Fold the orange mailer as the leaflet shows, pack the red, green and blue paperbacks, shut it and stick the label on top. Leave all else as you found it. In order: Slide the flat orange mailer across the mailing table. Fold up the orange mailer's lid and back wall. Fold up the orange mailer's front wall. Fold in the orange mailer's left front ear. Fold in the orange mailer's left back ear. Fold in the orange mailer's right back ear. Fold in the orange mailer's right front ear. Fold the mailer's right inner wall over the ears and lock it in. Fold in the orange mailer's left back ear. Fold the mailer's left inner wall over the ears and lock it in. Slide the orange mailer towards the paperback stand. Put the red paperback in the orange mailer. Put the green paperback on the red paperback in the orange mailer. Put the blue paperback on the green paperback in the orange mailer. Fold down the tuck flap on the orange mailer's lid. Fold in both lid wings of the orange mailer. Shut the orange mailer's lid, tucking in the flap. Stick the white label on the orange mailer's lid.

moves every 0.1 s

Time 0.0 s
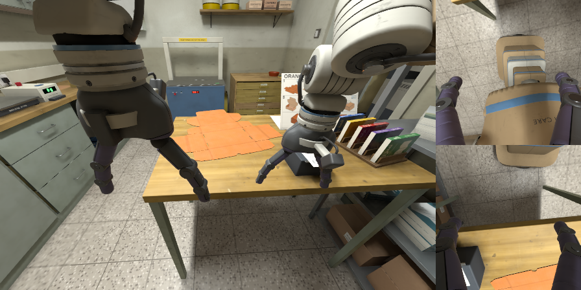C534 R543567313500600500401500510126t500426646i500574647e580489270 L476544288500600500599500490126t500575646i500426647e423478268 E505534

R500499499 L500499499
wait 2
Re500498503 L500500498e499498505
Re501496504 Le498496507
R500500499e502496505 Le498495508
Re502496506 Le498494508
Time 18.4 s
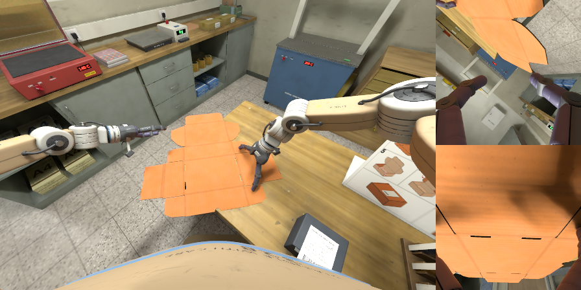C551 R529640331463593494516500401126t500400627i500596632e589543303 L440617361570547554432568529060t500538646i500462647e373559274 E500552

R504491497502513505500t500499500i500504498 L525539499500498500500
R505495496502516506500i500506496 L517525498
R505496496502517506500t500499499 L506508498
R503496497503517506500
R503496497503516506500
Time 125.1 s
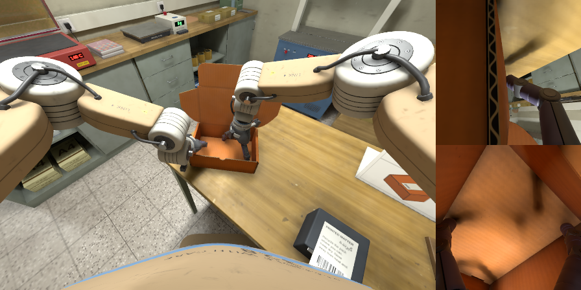C551 R516622338493600496550500413126t500420643i500580642e558529305 L477617348506571571401494514003t500502643i500483643e430537307 E500552

L505503497501501504500t500486492i500513495
L505506497501500505500t500492496i500504499
L505507497t500495498i500499501
L504507497t500496499
L503507498t500497499i500497501
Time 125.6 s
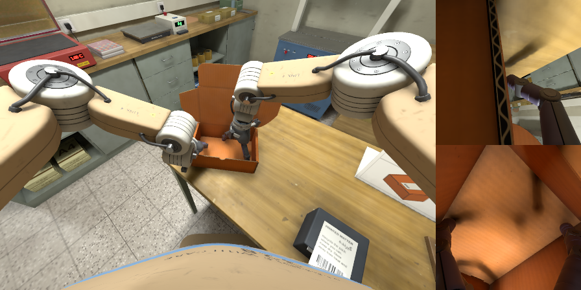C551 R516622338493600496550500413126t500419642i500580642e557529305 L477618349502570571402489514006t500504644i500481644e433538307 E500552

L503508498t500498499i500496501
L503508498t500498499i500495501
L503508498t500498499i500495501
L503509499i500496501
L502510499t500498499i500496500
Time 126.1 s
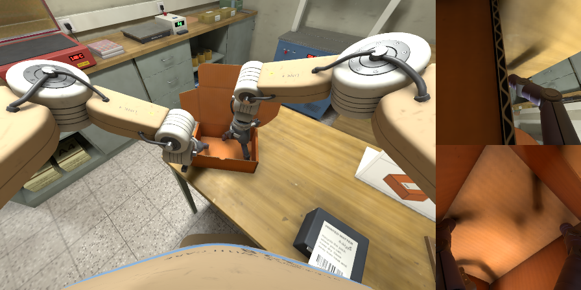C551 R516622338493600496549500413126t500419642i500580642e557529305 L477619348503572569402490515014t500506645i500476645e432538308 E500552

L502510499i500497500
L502510499i500498500
L502510500t500498499
hold
Li500499500
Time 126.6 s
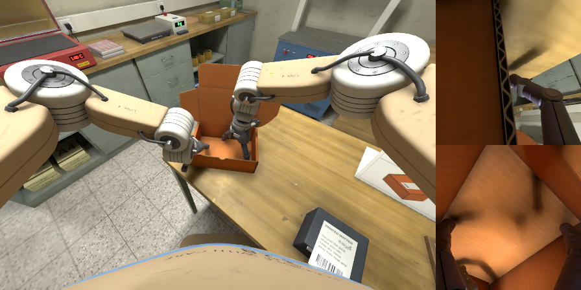C551 R516622339493600496550500413126t500419642i500580643e557529305 L477620348503573568402490515018t500507645i500473645e431538308 E500552

hold
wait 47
L501503500t500498500
L501498500t500503500i500502501
L502498500t500509501i500506501
L502497499t500513501i500507501
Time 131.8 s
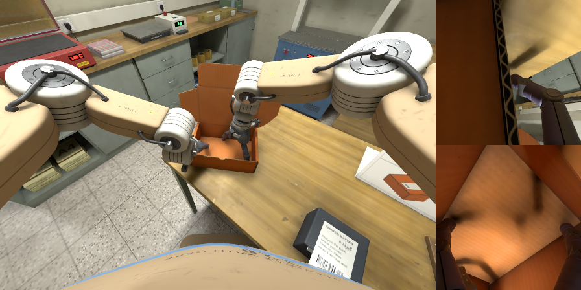C551 R516622338493600496550500413126t500420642i500580642e557529305 L477619348503572569402490515020t500510646i500474646e432538307 E500552

L500486499505499496500e497495499
L500474499507499490500e486488500
L500468498507499488500i500502500e482485500
R501503497 L499467498506499488500e480486500
R500499497 L499467499506499487500e478486498
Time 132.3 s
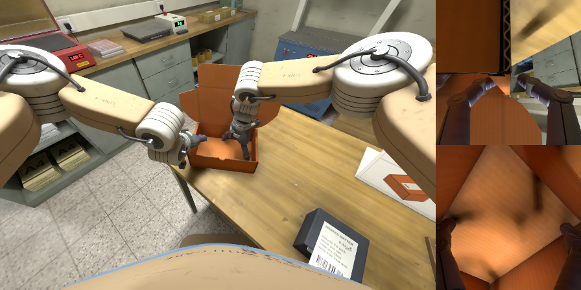C551 R516622338493600496550500413126t500419642i500580642e557529305 L477606348513564576401505513024t500521647i500480647e425532307 E500552

R500494497 L500471499505499488500
R500494497 L500480498503499493500
R501496498t500499500i500501500
L501498498501500500500
R501499499
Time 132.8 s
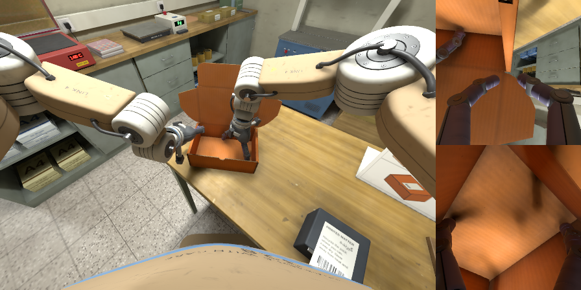C551 R516620337493600496550500413126t500419642i500580643e558527304 L477598348519558579402515512024t500521647i500480646e421528306 E500552

L501499498
L499498497500501500500t500505499i500494500
L489491493499508501500t500517499i500483500
L478483488499515501500t500518500i500482500
L472478485499519501500i500486500
